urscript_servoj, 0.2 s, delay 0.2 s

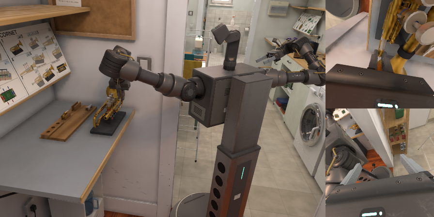R joints 88 124 -42 125 -61 77 -92, 197 -428 301, 32 81 -49, 87 -46 -19, 110. L joints -7 113 14 123 -66 22 97, 400 469 115, 20 -16 -97, 62 79 0, 12. Torso joints 715. Base. Camera -888 944 699, 78 -46 -43, -49 -87 5
servoj([1.5299, 2.1606, -0.7309, 2.1770, -1.0612, 1.3453, -1.6091]) # right
rq_move(0) # right
servoj([-0.1222, 1.9781, 0.2479, 2.1458, -1.1572, 0.3802, 1.6926]) # left
rq_move(228) # left
set_torso([0.715])
set_base([0.000, 0.000, 0.0000])

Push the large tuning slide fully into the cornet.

servoj([-0.0052, 1.9235, 0.1832, 2.1593, -1.2351, 0.3833, 1.6473]) # left
rq_move(254) # left
set_base([0.000, 0.000, 0.0005])
